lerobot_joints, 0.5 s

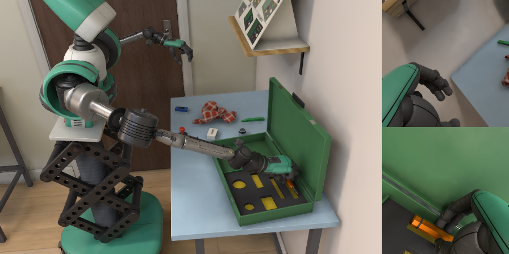R joints 95 46 -120 59 36 -1 71, 733 -357 42, 39 5 -92, 91 12 40, 12, tips 14 34 124, 24 60 125, 7 61 125, -10 43 56, -22 42 51. L joints -40 51 58 133 80 -48 -8, 418 389 192, 37 -10 -92, -89 23 -38, 36, tips 15 -22 124, 24 -73 125, 6 -72 125, -10 -40 66, -21 -39 60. Torso joints 224. Base. Camera 421 -1241 855, 0 84 -54, 100 -4 -7
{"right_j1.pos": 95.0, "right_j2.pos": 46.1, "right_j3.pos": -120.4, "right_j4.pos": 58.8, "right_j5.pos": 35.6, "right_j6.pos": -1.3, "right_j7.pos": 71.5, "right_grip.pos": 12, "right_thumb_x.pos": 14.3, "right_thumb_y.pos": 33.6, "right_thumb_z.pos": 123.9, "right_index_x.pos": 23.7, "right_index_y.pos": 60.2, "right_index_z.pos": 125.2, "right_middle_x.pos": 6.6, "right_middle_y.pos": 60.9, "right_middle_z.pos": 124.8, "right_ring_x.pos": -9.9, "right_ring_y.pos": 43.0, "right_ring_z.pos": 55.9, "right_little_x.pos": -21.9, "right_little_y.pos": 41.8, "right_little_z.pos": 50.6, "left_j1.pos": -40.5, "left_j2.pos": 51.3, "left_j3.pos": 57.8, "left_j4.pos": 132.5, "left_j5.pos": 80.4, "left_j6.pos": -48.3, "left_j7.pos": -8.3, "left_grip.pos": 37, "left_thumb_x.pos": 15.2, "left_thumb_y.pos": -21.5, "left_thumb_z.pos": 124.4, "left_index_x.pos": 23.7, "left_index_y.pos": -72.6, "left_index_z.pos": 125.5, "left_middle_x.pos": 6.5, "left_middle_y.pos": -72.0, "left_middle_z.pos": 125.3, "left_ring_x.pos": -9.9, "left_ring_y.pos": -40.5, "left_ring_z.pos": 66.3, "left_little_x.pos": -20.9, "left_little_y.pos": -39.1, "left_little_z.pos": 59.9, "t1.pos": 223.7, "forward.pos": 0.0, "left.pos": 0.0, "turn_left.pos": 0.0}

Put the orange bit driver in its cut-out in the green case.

{"right_j1.pos": 95.0, "right_j2.pos": 46.0, "right_j3.pos": -120.4, "right_j4.pos": 58.7, "right_j5.pos": 35.6, "right_j6.pos": -1.2, "right_j7.pos": 71.5, "right_grip.pos": 22, "right_thumb_x.pos": 14.3, "right_thumb_y.pos": 28.5, "right_thumb_z.pos": 123.8, "right_index_x.pos": 22.8, "right_index_y.pos": 65.1, "right_index_z.pos": 125.5, "right_middle_x.pos": 6.5, "right_middle_y.pos": 65.8, "right_middle_z.pos": 125.1, "right_ring_x.pos": -10.0, "right_ring_y.pos": 43.2, "right_ring_z.pos": 55.9, "right_little_x.pos": -21.6, "right_little_y.pos": 41.8, "right_little_z.pos": 50.5, "left_j1.pos": -40.4, "left_j2.pos": 51.3, "left_j3.pos": 57.8, "left_j4.pos": 132.5, "left_j5.pos": 80.4, "left_j6.pos": -48.3, "left_j7.pos": -8.3, "left_grip.pos": 37, "left_thumb_x.pos": 15.3, "left_thumb_y.pos": -21.4, "left_thumb_z.pos": 124.4, "left_index_x.pos": 23.7, "left_index_y.pos": -72.1, "left_index_z.pos": 125.6, "left_middle_x.pos": 6.5, "left_middle_y.pos": -72.2, "left_middle_z.pos": 125.3, "left_ring_x.pos": -10.0, "left_ring_y.pos": -40.9, "left_ring_z.pos": 65.5, "left_little_x.pos": -20.6, "left_little_y.pos": -39.1, "left_little_z.pos": 60.0, "t1.pos": 223.7, "forward.pos": 0.0, "left.pos": 0.0, "turn_left.pos": 0.0}
